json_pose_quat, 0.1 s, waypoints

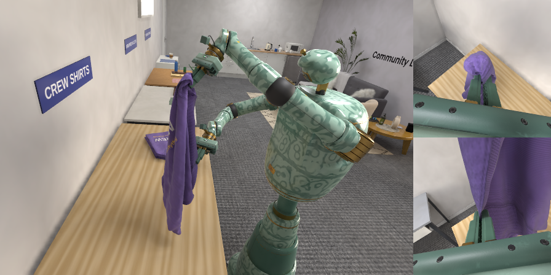R 500 -32 1203, 52 77 -37, 82 -57 -2, 2. L 552 -11 1551, 64 31 -70, 42 -91 -1, 7. Base. Camera 680 826 1781, -22 -86 -46, -98 19 9
{"right": {"position": [0.500, -0.032, 1.203], "rotation": [0.268, -0.735, -0.378, -0.495], "gripper": 0.002}, "left": {"position": [0.552, -0.011, 1.551], "rotation": [0.090, -0.901, -0.197, -0.377], "gripper": 0.007}, "base": [0.000, 0.000, 0.000]}

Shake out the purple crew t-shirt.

{"right": {"position": [0.481, -0.047, 1.232], "rotation": [0.271, -0.735, -0.377, -0.494], "gripper": 0.000}, "left": {"position": [0.564, 0.015, 1.550], "rotation": [0.088, -0.902, -0.196, -0.375], "gripper": 0.005}}
